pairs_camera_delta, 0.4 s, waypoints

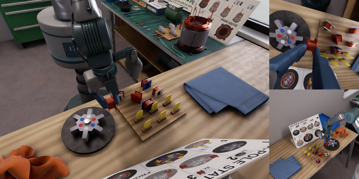R -70 38 565, 10 65 75, 90 -38 20, 25. Camera 1358, 3 -70 -71

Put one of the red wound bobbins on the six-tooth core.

position x=-9 y=+32 z=+34 rotation rx=+0.0 ry=-4.6 rz=-3.9 grip=-6
